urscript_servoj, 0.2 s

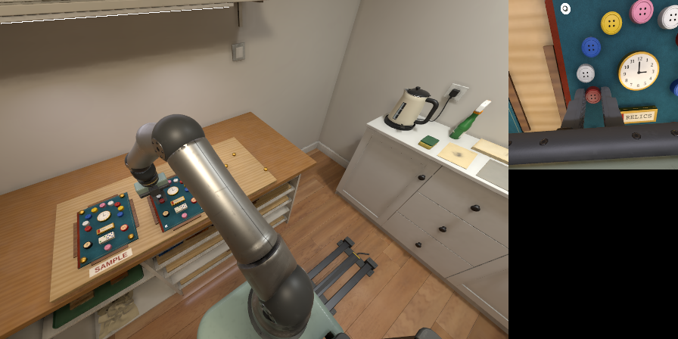R joints -10 47 11 86 -10 49 24, 606 177 38, 0 1 -100, 0 -100 -1, 20. Torso joints 487. Base. Camera 0 105 700, 58 -39 -72, -56 -83 0
servoj([-0.1790, 0.8119, 0.1837, 1.4976, -0.1674, 0.8499, 0.4164])
rq_move(209)
set_torso([0.487])
set_base([0.000, 0.000, 0.0000])

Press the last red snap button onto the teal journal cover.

servoj([-0.1896, 0.8150, 0.1747, 1.4967, -0.1756, 0.8488, 0.4260])
rq_move(174)
